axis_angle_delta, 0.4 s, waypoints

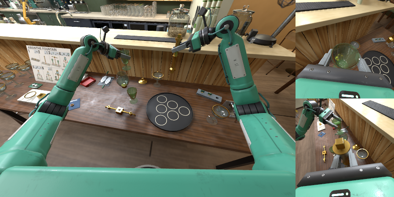R 672 -134 376, 35 78 -52, 91 -42 -1, 22. L 768 155 297, 52 -68 -52, -79 -61 1, 69. Base. Camera 136 1 587, 67 1 -75, 1 -100 0

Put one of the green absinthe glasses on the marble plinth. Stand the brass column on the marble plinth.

right position: -0.1 0.0 0.1; rotation: -0.07 -0.96 -0.27 0.1; gripper: 0.0
left position: -0.1 0.0 0.1; rotation: -0.39 -0.91 -0.14 0.1; gripper: 5.9
base: 0.5 12.6 4.6
